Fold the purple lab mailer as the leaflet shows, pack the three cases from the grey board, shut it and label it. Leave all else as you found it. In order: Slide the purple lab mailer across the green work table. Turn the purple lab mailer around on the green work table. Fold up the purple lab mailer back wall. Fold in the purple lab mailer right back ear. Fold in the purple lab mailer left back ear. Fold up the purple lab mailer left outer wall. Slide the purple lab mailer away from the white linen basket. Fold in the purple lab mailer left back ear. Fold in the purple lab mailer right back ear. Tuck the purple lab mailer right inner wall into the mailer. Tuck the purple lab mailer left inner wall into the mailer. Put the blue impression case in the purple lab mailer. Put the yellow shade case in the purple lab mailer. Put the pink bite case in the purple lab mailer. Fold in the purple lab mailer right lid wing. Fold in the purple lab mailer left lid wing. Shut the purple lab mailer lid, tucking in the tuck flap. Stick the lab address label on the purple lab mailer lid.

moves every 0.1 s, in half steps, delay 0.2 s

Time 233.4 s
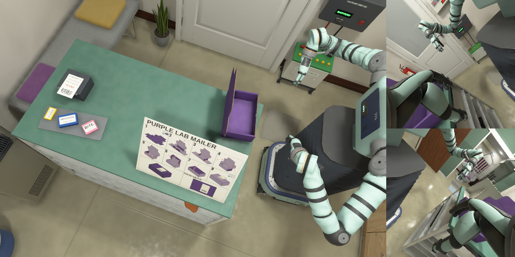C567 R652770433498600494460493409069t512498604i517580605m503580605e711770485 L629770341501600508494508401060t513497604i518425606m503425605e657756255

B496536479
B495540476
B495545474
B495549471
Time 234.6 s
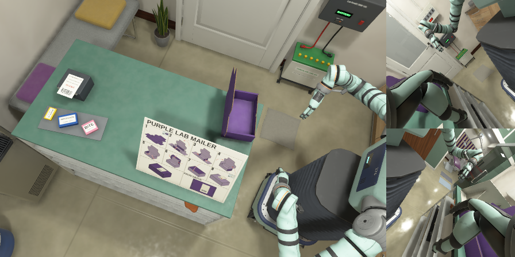C567 R656769382496600495435493424069t512498604i517580605m503580605e728770419 L608770301503600508465508407060t513497604i518425606m503425605e613756213

B493571458
B493572459
B494572458
B494571458
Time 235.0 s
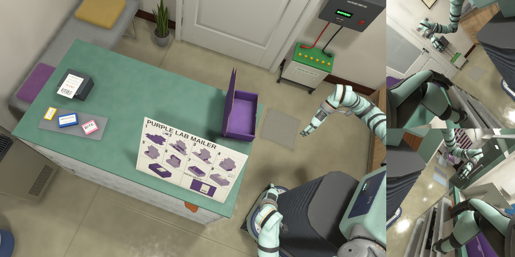C567 R654769362495600495427493432069t512498604i517580605m503580605e729770387 L596770287504600507455508411060t513497604i518425606m503425605e588756198

B493570459
B493568460
B494566461
B494564462
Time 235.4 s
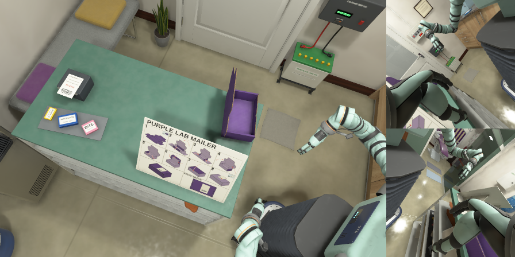C567 R648769341495600496419494442069t512498604i517580605m503580605e726770355 L581770273505600507443508418060t513497604i518425606m503425605e562756186

B494562464
B494559466
B494556468
B495552470
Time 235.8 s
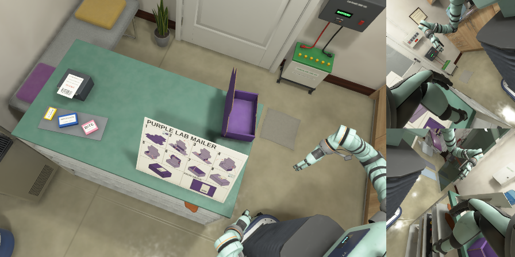C567 R641769322495600497413494452069t512498604i517580605m503580605e720770328 L567770263506600506435508425060t513497604i518425606m503425605e538756179

B495547472
B495543474
B496539477
B496534480
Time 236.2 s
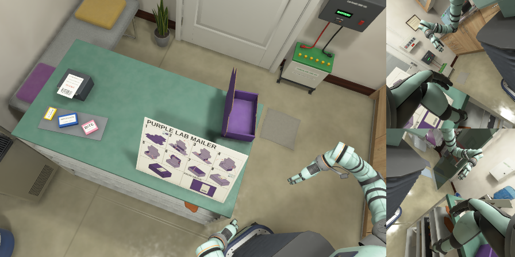C567 R634769309494600497409494460069t512498604i517580605m503580605e714770307 L555770256506600506428509431060t513497604i518425606m503425605e519756175

B497529483
B498523486
B498518489
B498513493
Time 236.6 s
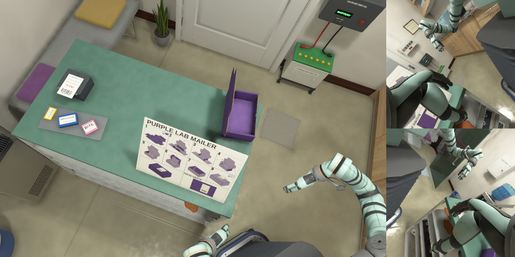C567 R629769300494600498407494465069t512498604i517580605m503580605e709770295 L547770253507600505424509435060t513497604i518425606m503425605e507756174

B499507496
hold
hold
R504498501
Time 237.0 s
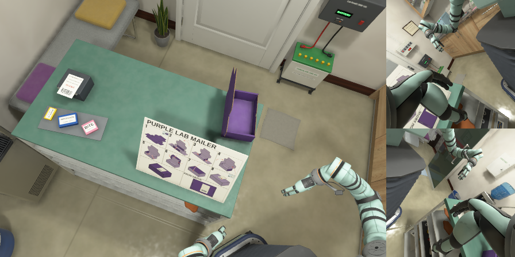C567 R628769298494600498406494466069t512498604i517580605m503580605e707770291 L546770252507600505423509436060t513497604i518425606m503425605e504756173

hold
hold
hold
hold
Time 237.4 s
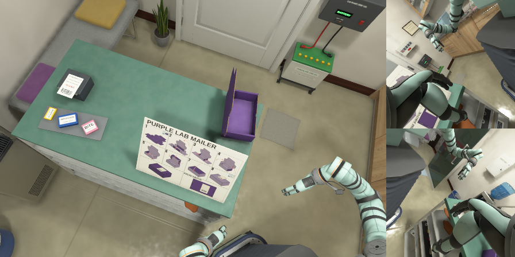C567 R628769299494600498406493466069t512498604i517580605m503580605e707770292 L546770252507600505423508436060t513497604i518425606m503425605e504756173

hold
hold
hold
hold
B500502499
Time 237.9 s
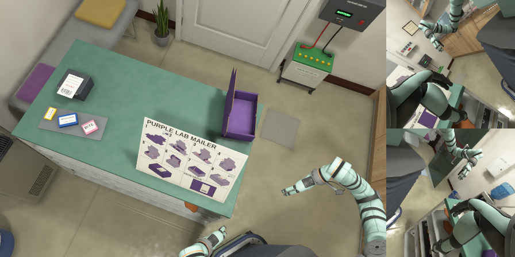C567 R628769299494600498406494466069t512498604i517580605m503580605e707770292 L546770252507600505423508436060t513497604i518425606m503425605e504756173

B501507496
B503512492
B504518489
B505524486
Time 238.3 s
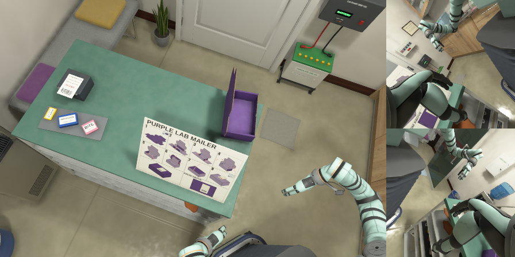C567 R628769298494600498406493468069t512498604i517580605m503580605e706770290 L545770252506600505423508437060t513497604i518425606m503425605e501756174

B507529482
B508535478
B509540475
B510544473
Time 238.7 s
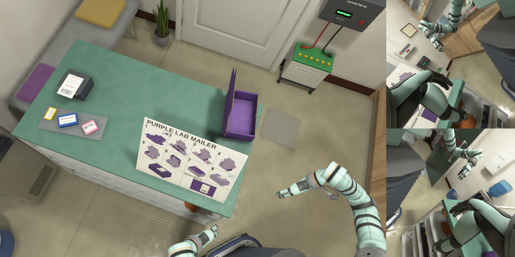C567 R620769295494600498404493473069t512498604i517580605m503580605e698770282 L535770253507600505419508441060t513497604i518425606m503425605e487756177

B512548470
B513553468
B513556465
B514559463
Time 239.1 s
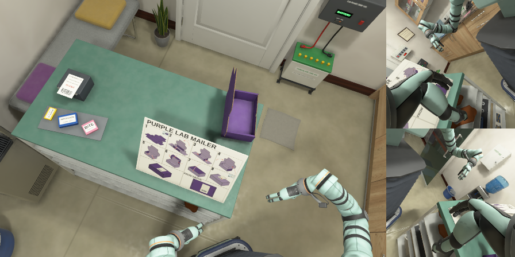C567 R608769290493600499402493482069t512498604i517580605m503580605e684770270 L519770256507600504414508449060t513497604i518425606m503425605e464756185

B516563462
B516565460
B516566458
B517568458
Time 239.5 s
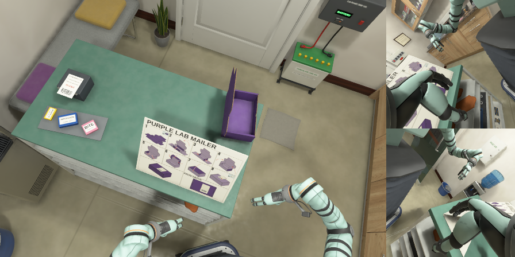C567 R589769284493600499400493495069t512498604i517580605m503580605e665770256 L497770264508600503408508461060t513497604i518425606m503425605e437756198

B517569458
B517569457
B518569457
B518569457
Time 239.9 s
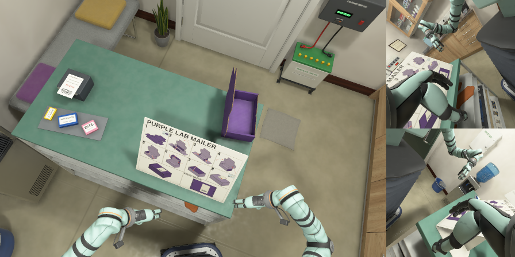C567 R570769281494600500401494509069t512498604i517580605m503580605e642770244 L476770273508600502404508474060t513497604i518425606m503425605e408756217

B517568458
B516566459
B516564460
B515562462
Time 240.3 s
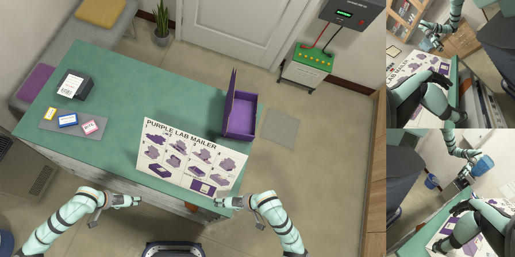C567 R553769282494600501402494520069t512498604i517580605m503580605e617770234 L459770284508600501401508485060t513497604i518425606m503425605e382756239

B514560463
B514556465
B513552468
B511548470
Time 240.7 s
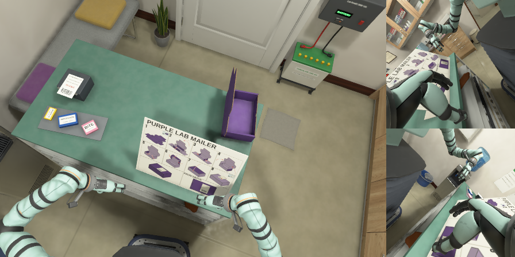C567 R535769283494600502406494533069t512498604i517580605m503580605e595770229 L441770298509600500400509498060t513497604i518425606m503425605e362756261

B510544473
B509539476
B508534479
B507529482
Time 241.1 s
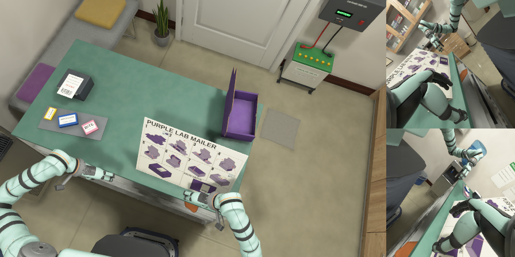C567 R524769286494600502409494540069t512498604i517580605m503580605e578770227 L432770309509600499401509506060t513497604i518425606m503425605e348756278

B505523485
B504518489
B503512493
B501506496
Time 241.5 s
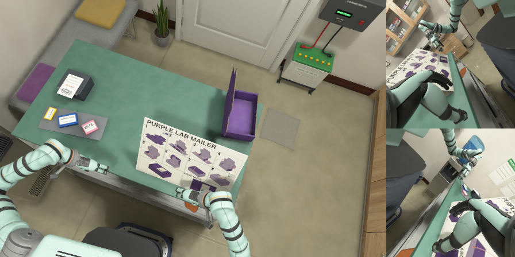C567 R518769288494600503410494544069t512498604i517580605m503580605e569770226 L427770314508600499401509510060t513497604i518425606m503425605e342756289

hold
hold
hold
hold
